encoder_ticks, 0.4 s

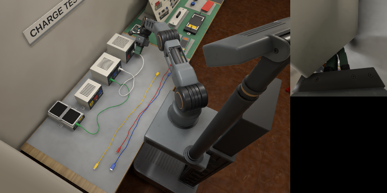R joints 45 75 47 28 91 -53, 495 -311 50, 0 67 -74, 0 -74 -67, 9. Torso joints 541. Base. Camera 40 520 1050, 22 -48 -85, -88 -47 4
2561,2898,2579,2371,3085,1449,9,541,0,0,2048

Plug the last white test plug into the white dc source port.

2553,2923,2528,2380,3097,1470,0,541,0,0,2048
